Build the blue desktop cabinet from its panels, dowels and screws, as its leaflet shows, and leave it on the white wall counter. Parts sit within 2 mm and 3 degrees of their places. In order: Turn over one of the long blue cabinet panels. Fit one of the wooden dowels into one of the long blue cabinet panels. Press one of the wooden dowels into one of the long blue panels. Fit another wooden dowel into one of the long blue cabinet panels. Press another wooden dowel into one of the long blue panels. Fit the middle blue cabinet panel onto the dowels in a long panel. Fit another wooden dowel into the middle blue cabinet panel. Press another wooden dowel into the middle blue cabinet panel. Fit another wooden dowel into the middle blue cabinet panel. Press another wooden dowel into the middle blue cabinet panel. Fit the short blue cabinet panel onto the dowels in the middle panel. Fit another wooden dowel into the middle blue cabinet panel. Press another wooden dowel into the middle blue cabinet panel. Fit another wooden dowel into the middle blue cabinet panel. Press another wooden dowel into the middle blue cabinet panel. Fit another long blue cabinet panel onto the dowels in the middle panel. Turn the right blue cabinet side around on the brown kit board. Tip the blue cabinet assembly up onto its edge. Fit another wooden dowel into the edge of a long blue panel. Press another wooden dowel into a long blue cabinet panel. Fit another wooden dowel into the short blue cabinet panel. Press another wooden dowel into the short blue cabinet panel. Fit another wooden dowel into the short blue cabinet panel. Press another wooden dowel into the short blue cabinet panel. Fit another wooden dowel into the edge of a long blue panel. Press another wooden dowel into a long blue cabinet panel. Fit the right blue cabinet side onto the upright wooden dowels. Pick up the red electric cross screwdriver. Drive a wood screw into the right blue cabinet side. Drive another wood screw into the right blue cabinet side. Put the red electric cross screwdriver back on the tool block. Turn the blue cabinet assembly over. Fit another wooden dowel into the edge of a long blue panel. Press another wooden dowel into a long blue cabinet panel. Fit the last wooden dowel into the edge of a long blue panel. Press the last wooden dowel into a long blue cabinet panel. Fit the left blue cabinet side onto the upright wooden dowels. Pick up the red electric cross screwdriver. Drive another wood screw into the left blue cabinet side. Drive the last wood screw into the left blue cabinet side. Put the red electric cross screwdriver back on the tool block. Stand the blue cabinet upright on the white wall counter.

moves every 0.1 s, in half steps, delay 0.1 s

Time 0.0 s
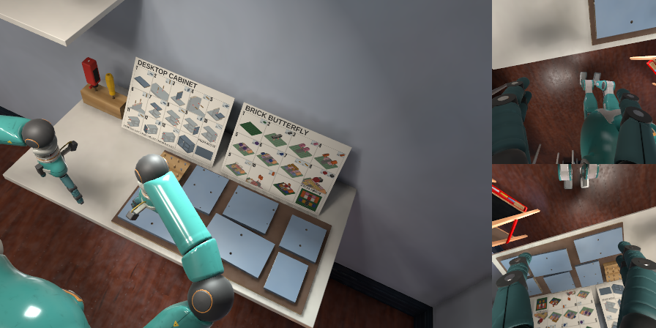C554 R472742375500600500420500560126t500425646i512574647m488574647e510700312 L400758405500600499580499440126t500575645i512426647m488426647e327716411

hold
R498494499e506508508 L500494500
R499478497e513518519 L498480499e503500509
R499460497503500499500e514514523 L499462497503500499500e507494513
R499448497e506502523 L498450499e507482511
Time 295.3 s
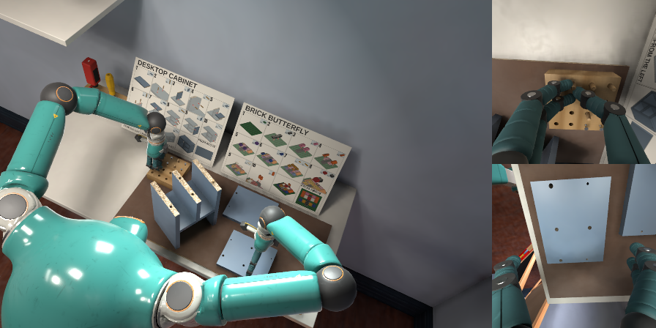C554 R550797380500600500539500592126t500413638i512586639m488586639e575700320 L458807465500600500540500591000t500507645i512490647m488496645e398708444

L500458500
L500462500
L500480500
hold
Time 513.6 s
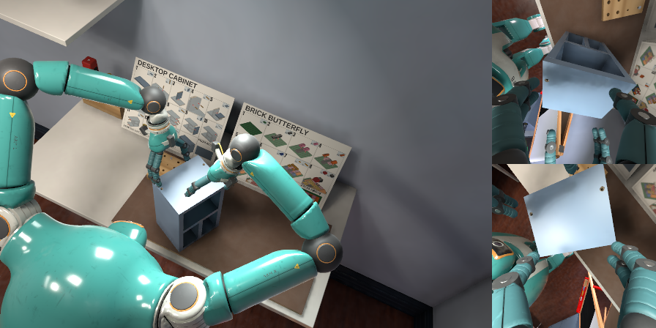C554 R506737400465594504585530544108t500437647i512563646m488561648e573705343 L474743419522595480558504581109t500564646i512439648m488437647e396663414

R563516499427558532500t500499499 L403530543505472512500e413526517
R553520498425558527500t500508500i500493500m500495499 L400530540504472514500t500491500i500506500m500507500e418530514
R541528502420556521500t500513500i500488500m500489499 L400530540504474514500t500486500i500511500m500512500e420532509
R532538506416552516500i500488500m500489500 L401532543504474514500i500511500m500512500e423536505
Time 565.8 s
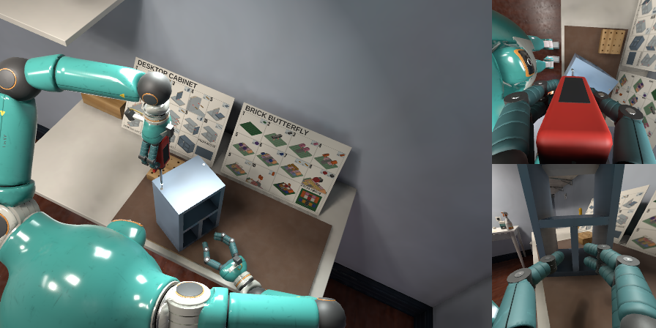C554 R512795386436500577577500564030t500476645i512523646m488523646e580732313 L471712406500600500540500592035t500525644i512473646m488473646e397662413

L500512500
L500512500
L500514500
L499516502
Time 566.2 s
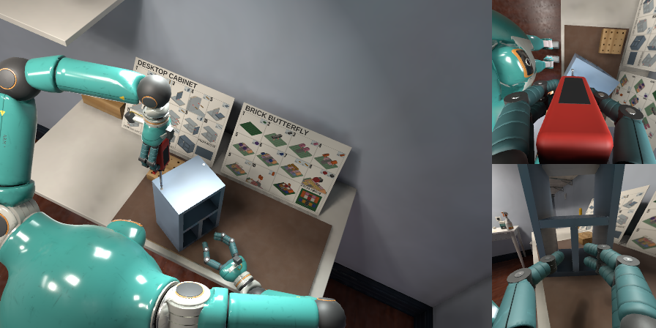C554 R512795386436500577577500564030t500476645i512523646m488523646e580732313 L471713406500600500540500592035t500525644i512473646m488473646e397662413

L499518502
hold
L501518503
hold
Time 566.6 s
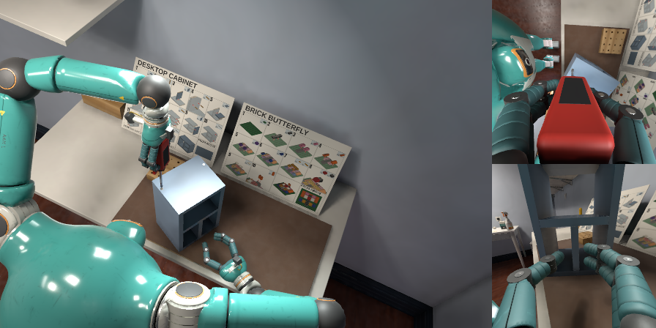C554 R512795386436500577577500564030t500476645i512523646m488523646e580732313 L471714406500600500540500592035t500525644i512473646m488473646e397662413

L499518502
hold
L499518502
hold
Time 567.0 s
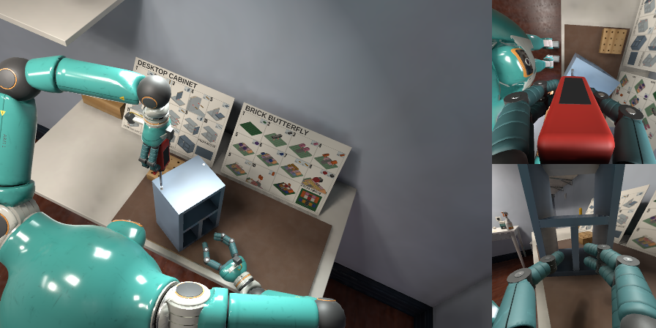C554 R512795386436500577577500564030t500476645i512523646m488523646e580732313 L471714406500600500540500592035t500525644i512473646m488473646e397662413

L500518500
L500518500
L499518502
L499518502
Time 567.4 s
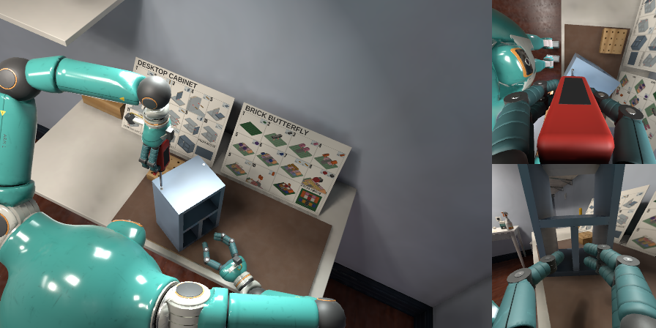C554 R512795386436500577577500564030t500476645i512523646m488523646e580732313 L472714406500600500539500592035t500525644i512473646m488473646e397662414

L499518502
L499518502
L499518502
L499520502
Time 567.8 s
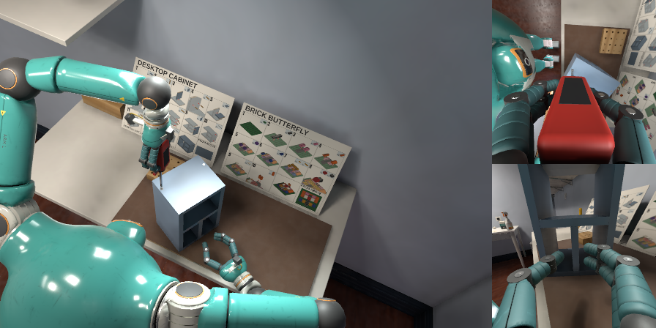C554 R512795386436500577577500564030t500476645i512523646m488523646e580732313 L471715406500600500539500592035t500525644i512473646m488473646e397662414

hold
hold
hold
hold
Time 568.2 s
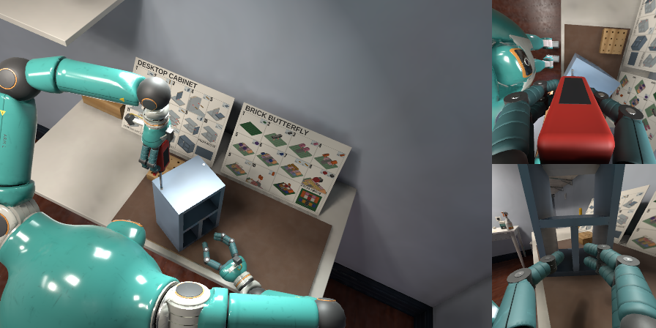C554 R512795386436500577577500564030t500476645i512523646m488523646e580732313 L471715406500600500539500592035t500525644i512473646m488473646e397662414

L501520503
hold
hold
L499520502
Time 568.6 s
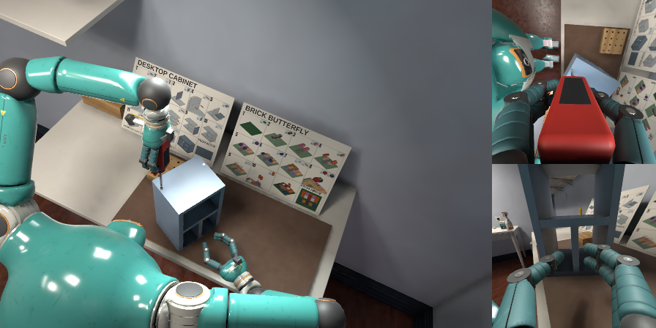C554 R512795386436500577577500564030t500476645i512523646m488523646e580732313 L472715406500600500539500592035t500525644i512473646m488473646e397663414

hold
hold
hold
L501520503
